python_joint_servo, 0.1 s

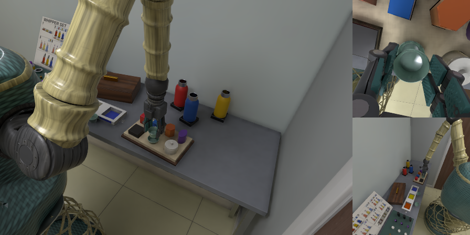R joints 155 9 -1 140 -28 -16 24, 481 -255 100, 1 1 -100, -3 -100 -1, 48. Torso joints 635. Base. Camera -137 -627 765, 71 32 -63, 48 -87 10
arm.servo_j([2.708, 0.162, -0.021, 2.448, -0.491, -0.271, 0.412])
arm.gripper.move(0.048)
torso.move(0.635)
base.move(0.000, 0.000, 0.000)

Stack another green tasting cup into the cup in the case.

arm.servo_j([2.693, 0.157, -0.021, 2.446, -0.491, -0.259, 0.414])
arm.gripper.move(0.039)
